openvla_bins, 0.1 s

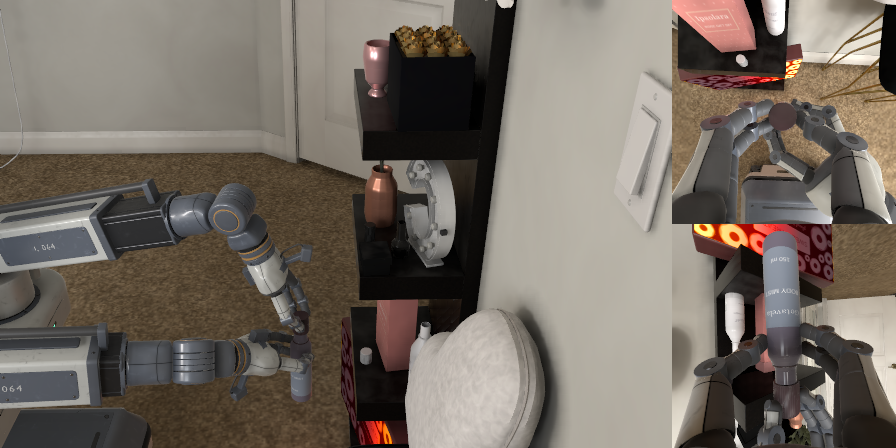R -70 232 1256, 61 9 79, -72 -34 60, 31, tips 0 -24 145, 12 23 146, -12 24 146. L -67 167 1225, 41 78 47, 2 51 -86, 20, tips 0 19 145, 12 -18 146, -12 -18 146. Camera 967, 0 -86 -50

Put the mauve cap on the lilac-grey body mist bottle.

128 128 128 128 128 128 33 128 128 128 128 128 128 128 128 128 128 130 129 128 128 128 10 128 128 128 128 128 128 128 128 128
